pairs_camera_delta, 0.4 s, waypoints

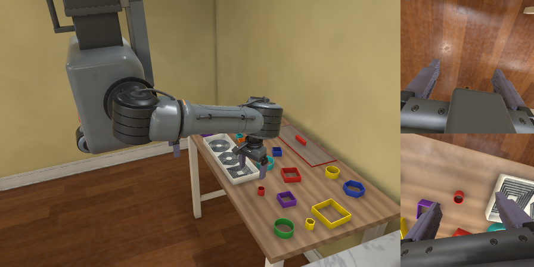R 214 151 1232, 5 86 51, -68 -34 64, 94. L -125 74 1429, 5 86 51, 33 47 -82, 94. Base. Camera 1753, -5 -86 -51

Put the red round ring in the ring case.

R: position x=+39 y=+51 z=+28 rotation rx=-0.7 ry=-4.1 rz=-3.0 grip=-40 | L: position x=+0 y=+0 z=+0
